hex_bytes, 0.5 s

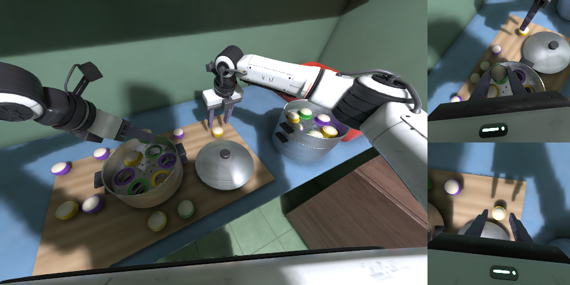R 17 402 446, -9 98 19, 91 0 41, 62. L -218 323 302, 24 84 49, 90 0 -43, 46. Base. Head -4 50. Camera 489, 0 77 64, 100 0 0

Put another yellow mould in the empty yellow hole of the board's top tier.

7AB80F97C80080080083E6AA7FAA00800800800ACD800800800800800
